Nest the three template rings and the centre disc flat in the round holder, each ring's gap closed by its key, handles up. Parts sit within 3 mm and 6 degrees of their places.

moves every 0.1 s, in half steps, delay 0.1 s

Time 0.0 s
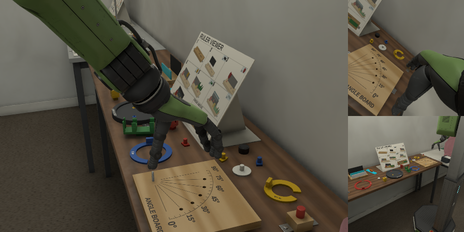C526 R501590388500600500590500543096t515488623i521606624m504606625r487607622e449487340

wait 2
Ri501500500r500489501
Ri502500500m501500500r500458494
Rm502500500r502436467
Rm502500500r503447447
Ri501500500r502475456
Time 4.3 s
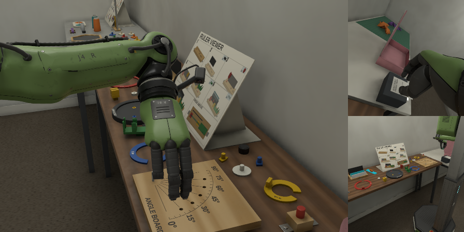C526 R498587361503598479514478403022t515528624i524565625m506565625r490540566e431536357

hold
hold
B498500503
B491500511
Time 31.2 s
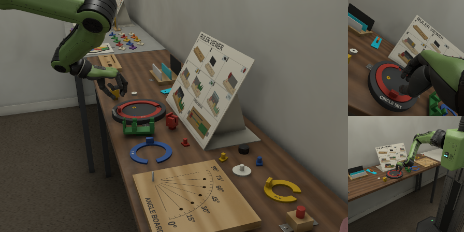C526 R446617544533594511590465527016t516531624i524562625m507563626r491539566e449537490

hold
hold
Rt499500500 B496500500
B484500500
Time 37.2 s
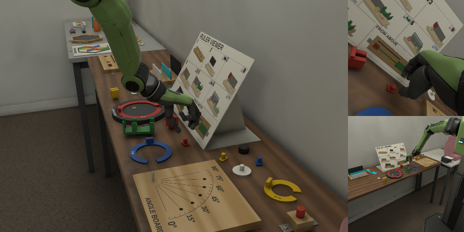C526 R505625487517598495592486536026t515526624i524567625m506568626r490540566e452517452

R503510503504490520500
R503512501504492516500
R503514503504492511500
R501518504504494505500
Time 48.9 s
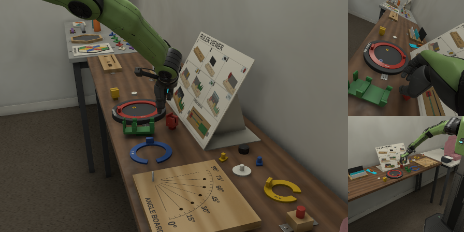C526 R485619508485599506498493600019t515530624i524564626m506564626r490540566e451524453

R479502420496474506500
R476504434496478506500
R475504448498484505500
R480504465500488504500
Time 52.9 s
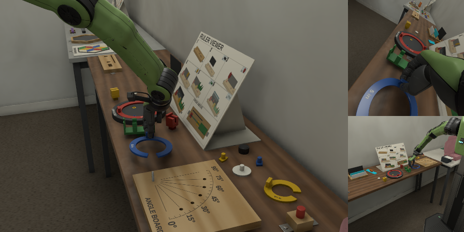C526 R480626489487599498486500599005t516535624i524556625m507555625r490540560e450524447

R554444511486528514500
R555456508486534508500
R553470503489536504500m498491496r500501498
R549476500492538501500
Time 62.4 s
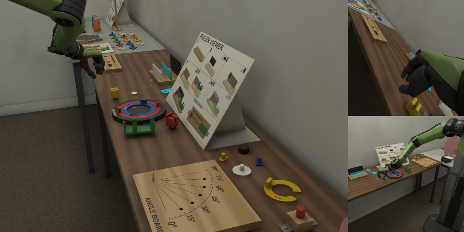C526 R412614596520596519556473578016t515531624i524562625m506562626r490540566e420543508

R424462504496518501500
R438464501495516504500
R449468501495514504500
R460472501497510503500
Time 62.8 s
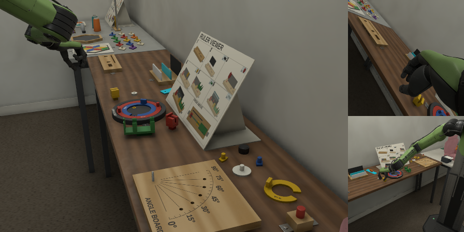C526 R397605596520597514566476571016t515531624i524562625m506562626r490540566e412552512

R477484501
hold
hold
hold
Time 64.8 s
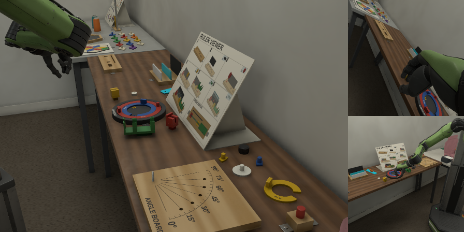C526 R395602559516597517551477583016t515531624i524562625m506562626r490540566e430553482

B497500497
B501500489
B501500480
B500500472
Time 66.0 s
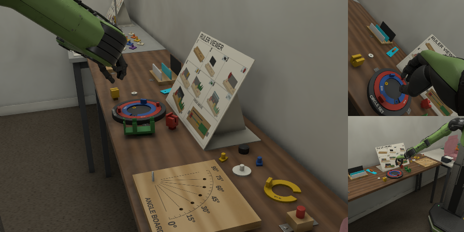C526 R455603538521597509578477558016t515531624i524562625m506562626r490540566e460553453

B500500420
B500500419
B500500419
B500500420
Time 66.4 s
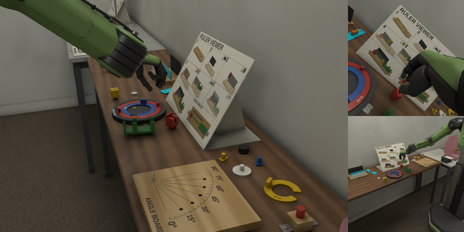C526 R489603513523597504590477538016t515531624i524562625m506562626r490540566e473553430

B500499422
B500499425
B500499430
B500499436
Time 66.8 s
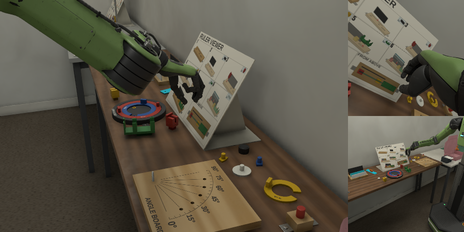C526 R514603483523597498596477516016t515531624i524562625m506562626r490540566e479553405

B499499442
B499499448
B500499456
R498498501 B500499464
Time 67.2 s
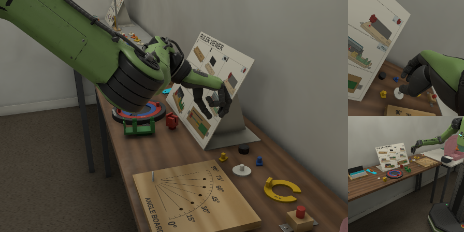C526 R527603459523597495597477501016t515531624i524562625m506562626r490540566e480553388

B500499473
B500499482
R499498503500498500500 B500499492
hold
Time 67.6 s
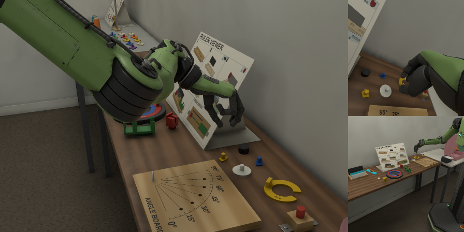C526 R530603450522597494597478495016t515531624i524562625m506562626r490540566e479553381

hold
R500500500
hold
hold
R517512506501500502500t500495500i500505501m500505500 B500500500
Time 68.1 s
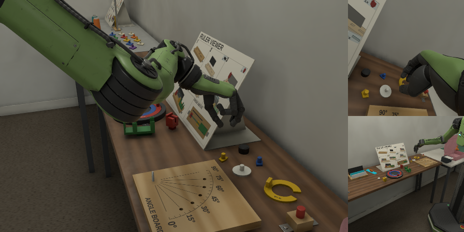C526 R530603450522597494597477496016t515531624i524562625m506562626r490540566e480553381

R536524514500500504500
R549534521500500506500i500504500
R558538522502500506500
R562540521502500506500
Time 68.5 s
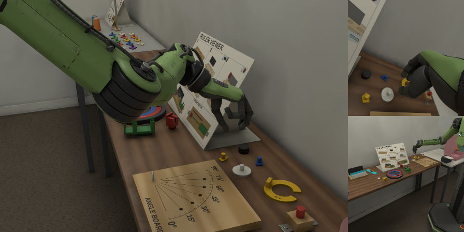C526 R538608454519598494598481496025t515527624i524567626m506567626r490540566e478557390

R563538518502500506500
R553534515502500506500
R546528512502500506500
R535520508501498504500
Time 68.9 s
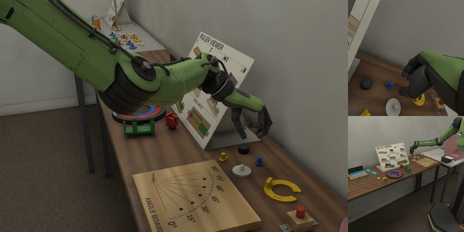C526 R551617458513599495599486495025t515527624i524567625m506567626r490540566e478557402

R526514505
R513508501503500501500
hold
hold
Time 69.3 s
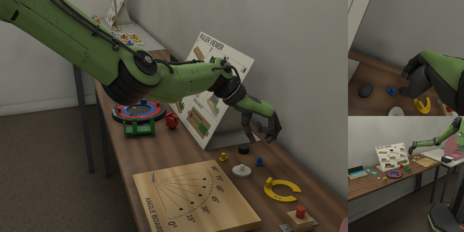C526 R555620459512599496599488496025t515527624i524567625m506567626r490540566e478557406

hold
hold
hold
R502522499501498502500
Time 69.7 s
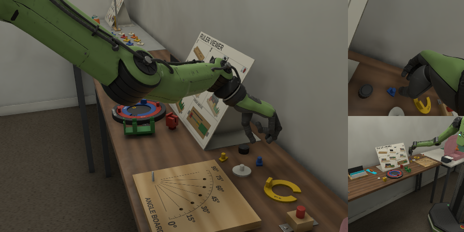C526 R555620459512599496599488496025t515527624i524567625m506567626r490540566e478557406

R502542499502496506500
R500548500502496506500
R502542499504496505500
R501534497503498503500
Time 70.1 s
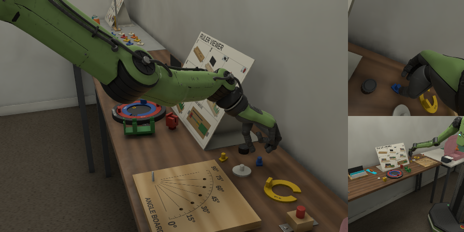C526 R556629459508600498600492498025t515527624i524567625m506567626r490540566e476557411

R501526497501498504500
R502520499
R500514500503500501500
hold
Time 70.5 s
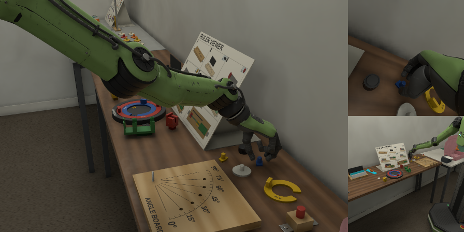C526 R556634459506600500600494499025t515527624i524567625m506567626r490540566e476556415

R498502501500500500500
hold
hold
Rt500505500i499496500m500495500
Rt500506500i499495500m500494500
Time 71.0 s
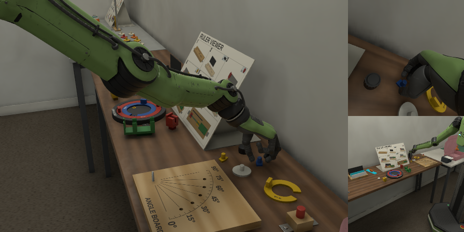C526 R556634459506600500600494499025t515527624i524567625m506567626r490540566e476557415

Rm500494500
Rt500505500i500495500m500494499
Rt500504500i500495500m500494500
Rt500504500i500495500m500494500
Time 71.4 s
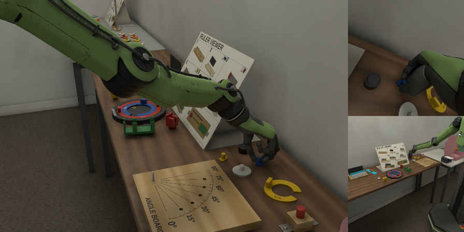C526 R556634459506600500600494499012t515533625i523561625m506559625r490540566e476557415

Rt500505500i500495500m500495500
Rt499500500i500495500m500499500
Ri500495500m500500499
Rt500505498i500499499m500497498
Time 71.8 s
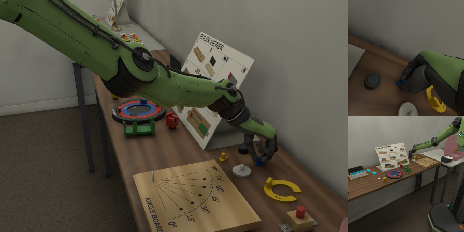C526 R556634459506600500600494499006t515535625i524556626m506556626r490540566e476556415

Rt501510497i500499499m500495498r500501498
Rt501508498i500500499m500496499r500500497
hold
Ri499498499r500500497
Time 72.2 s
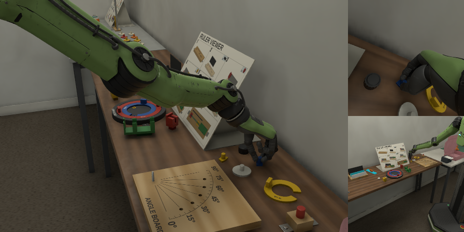C526 R556634459506600500600494499005t515536624i524556625m506556626r490540564e476557415

hold
hold
Rr500499499
hold
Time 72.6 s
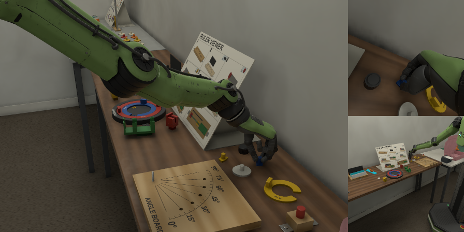C526 R556634459506600500600494499005t515536624i524556625m506556626r490539561e476557415

hold
Rr500499500
hold
Ri499497499
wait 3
R500488500499502498500
R500476500499502496500
R501472497502498493500
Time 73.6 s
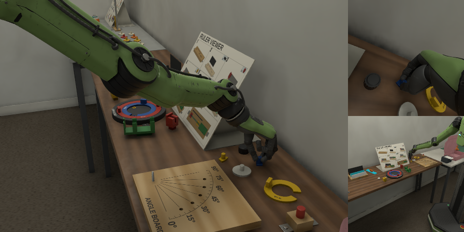C526 R556633459507600500600493498005t515536624i523556625m506556626r490539561e476557413

R501476497504492490500
R499480496507484486500
R496482495511480485500
R494478490515476483500
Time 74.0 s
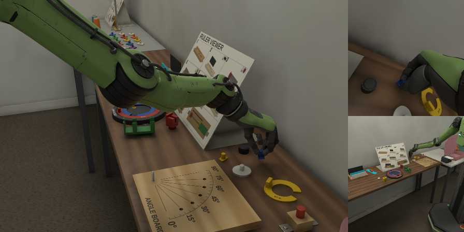C526 R556628458515599504599485506005t515536624i523556625m506556626r490539561e477559401

R490472487518472484500
R483470479516470487500
R478470472516468492500
R473476465514466497500
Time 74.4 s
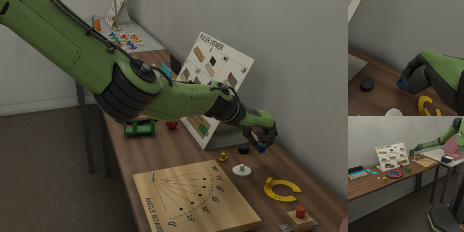C526 R554621455523595520593473524005t515536624i523556625m506556626r490539561e480553381

R469484459510464504500
R465492456506464510500
R466494458503464514500
R465494460500466517500
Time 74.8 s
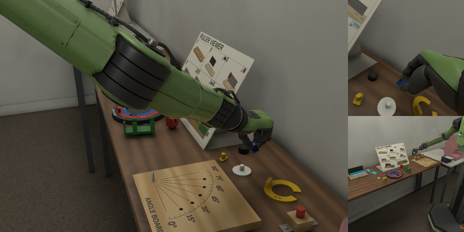C526 R547618447512594531585474546005t515536624i523556625m506556626r490539561e486538368

R464492463499466520500
R464490465497468520500
R467488466495468521500
R465486466494470522500
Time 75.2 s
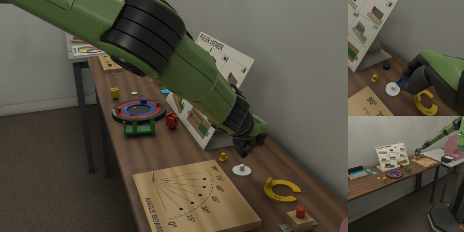C526 R538616439491595531574486566005t515536624i523556625m506556626r490539561e491525366

R466484468494470522500
R467482472494472522500
R468482474493474520500
R470482478493476520500
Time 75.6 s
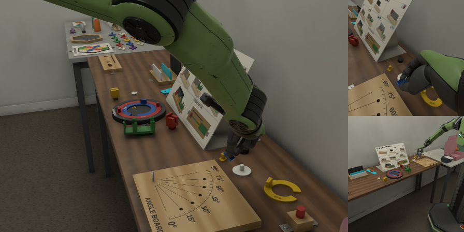C526 R530613432470593522559500581005t515536624i523556625m506556626r490539561e494516369

R475482480494480517500
R478486483494484513500
R481488486496486510500
R490492491
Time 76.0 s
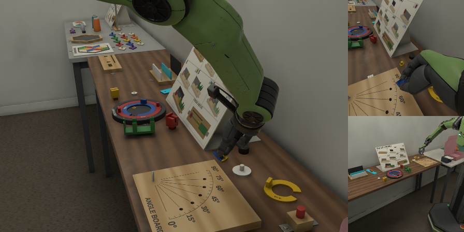C526 R525610427457589513546510588005t515536624i523556625m506556626r490539561e496512372

R497496497499498503500
hold
hold
hold
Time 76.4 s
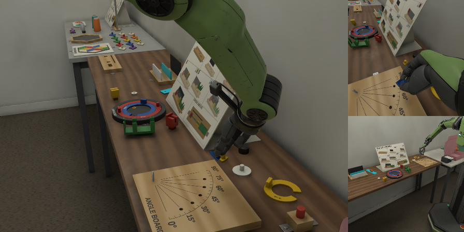C526 R524609426455588511544511589005t515536624i523556625m506556626r490539561e496511373

B501500506
B503500517
B506500531
R498500507 B509500543
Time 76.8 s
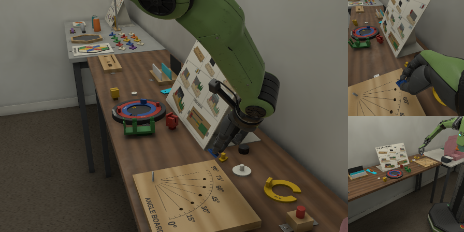C526 R522609434454588509540511591005t515536624i523556625m506556626r490539561e497511380

B511500553
B512501562
B513501569
R498498501 B514501573
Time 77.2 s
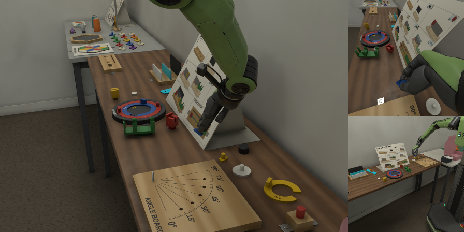C526 R513609467453588501523511597005t515536624i523556625m506556626r490539561e498511408

B515501576
B515501578
B515501577
B515501573
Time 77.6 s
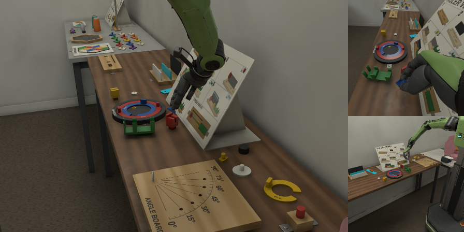C526 R492609504454588490500512599005t515536624i523556625m506556626r490539561e491511443

B514501567
B512501560
B510501551
R501500497 B508501540
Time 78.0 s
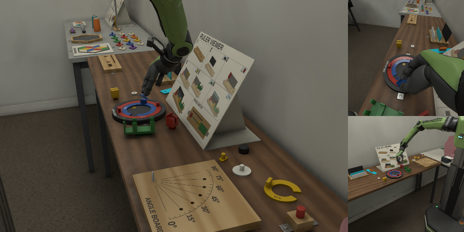C526 R470609530457588481482512598005t515536624i523556625m506556626r490539561e480511470

B506500528
R503500497 B503500516
R505500496
hold
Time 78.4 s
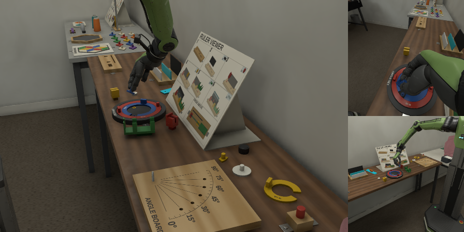C526 R462609537458588479476512596005t515536624i523556625m506556626r490539561e476511478

hold
hold
hold
R498512501502504495500
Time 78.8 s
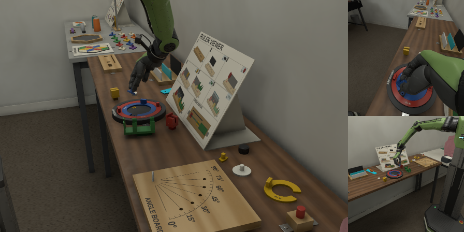C526 R463609536458588479476511596005t515536624i523556625m506556626r490539561e476511477

R498526501506508489500
R498534501509510484500
R496536500510510481500
R496536500511512478500
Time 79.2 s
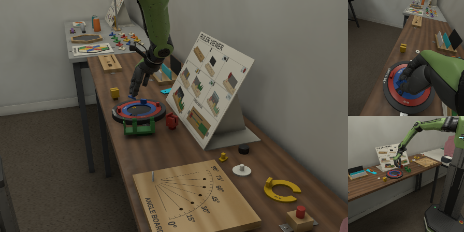C526 R462616536467594487484508598005t515536624i523556625m506556626r490539561e477514474

R495534498511514478500
R494530496509512479500
R496524495508510482500
R497518497506510487500
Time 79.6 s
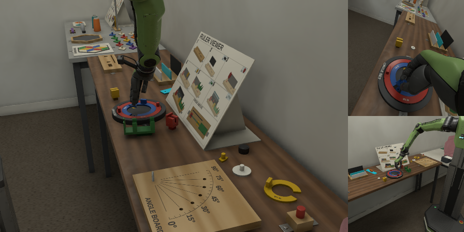C526 R462623536481598496494503600005t515536624i523556625m506556626r490539561e478518470

R497512497504508490500
R497506499502504493500
hold
R500500500
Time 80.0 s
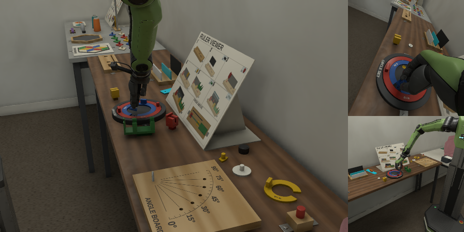C526 R462625536486599499498501600005t515536624i523556625m506556626r490539561e478520468

R500500500500500500500
R500502500502500499500
R498510501506502500500
R498518501509504501500
R497518499508504499500
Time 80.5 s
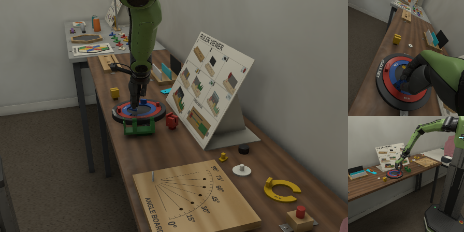C526 R462626536486599502499498600005t515536624i523556625m506556626r490539561e477524464

R496516500508504499500
R496514501
R500510500
R502506499502500499500
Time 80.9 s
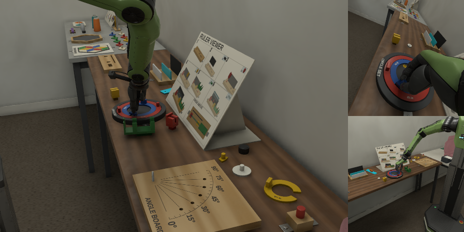C526 R461629536486599507501494600005t515536624i523556625m506556626r490539561e476530460

R504504499
R501502497499500498500
R499500498500500494500
R496500500499500487500
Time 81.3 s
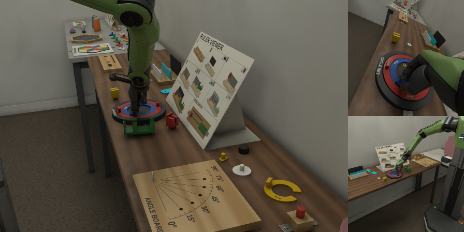C526 R462630536488599507501493600005t515536624i523556625m506556626r490539561e476531460

R496502500500500483500
R496504500500500485500
R496504500502500488500
R496504500502500493500
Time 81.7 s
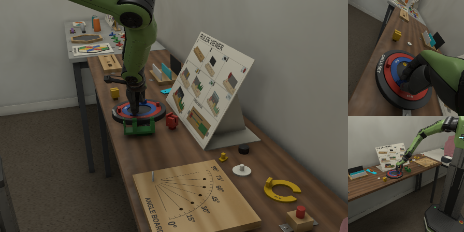C526 R461631536499600507500493600005t515536624i523556625m506556626r490539561e476532459

R498502501500500496500
R498502501500500496500
hold
R500500500500500500500
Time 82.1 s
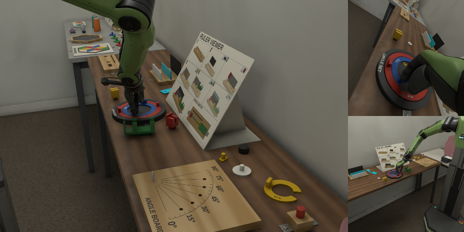C526 R461631536502600508500492600005t515536624i523556625m506555626r490539561e475533458

hold
Rt500505499i500498499m500497499
Rt500502500i500499500m500499500
Rt500499500i500501500m500501500
Rt500498500i500502500m500502500
Rt500497500i500504500m500504500
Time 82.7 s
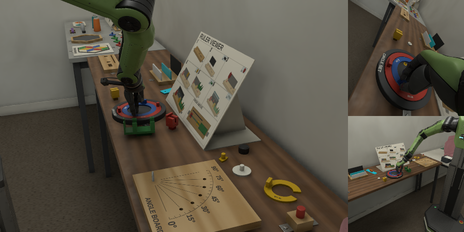C526 R461631536502600507500493600007t515534625i524557625m506556626r490539561e475533459

Rt500496500i500505500m500505500
Rt500495499i500506500m500507499r500501502
Rt500497499i500504500r500501504
Rr500501504
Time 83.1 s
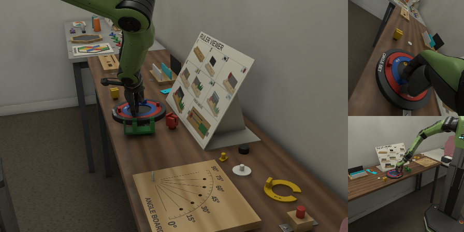C526 R461631536502600507500493600018t515530624i524563625m506563625r490539563e475533458

Rm500501500r500501503
R500498500
R500488500498500501500
R498476501496500500500r500500501
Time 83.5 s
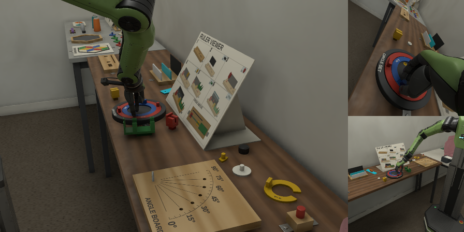C526 R461630536502600507500493600019t515530624i524564625m507564625r490540565e476532459

R494468502494502496500
R490464502493506492500
R484460502493508488500
R479456502495510483500
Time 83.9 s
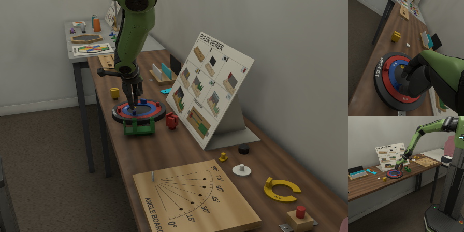C526 R459623536508600502503498600019t515530624i524564625m507564625r490540566e478519469

R478458498497510482500
R477464496500510483500
R481470495500508485500
R484476493502506488500
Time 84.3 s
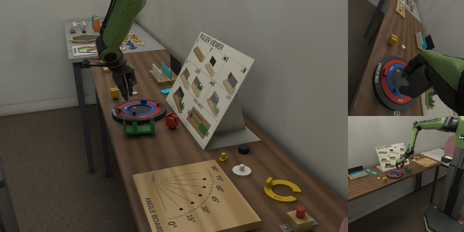C526 R455615536520598500510497599019t515530624i524564625m507564625r490540566e474508482

R490488496502504493500
hold
hold
hold
